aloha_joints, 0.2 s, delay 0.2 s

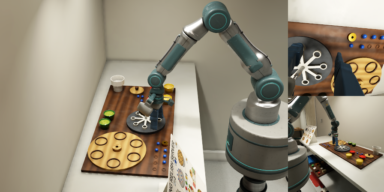R joints -5 34 113 16 32 4, 536 79 935, 3 15 -99, 22 96 15, 84. Torso joints 230. Base. Camera 414 1546 2026, 10 -84 -53, -99 -11 0
[-0.086, 0.587, 1.970, 0.273, 0.556, 0.077, 0.93, 0.230, 0.000, 0.000, 0.000]

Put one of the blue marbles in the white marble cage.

[-0.191, 0.604, 1.955, 0.345, 0.587, -0.142, 0.93, 0.230, 0.000, 0.000, 0.000]
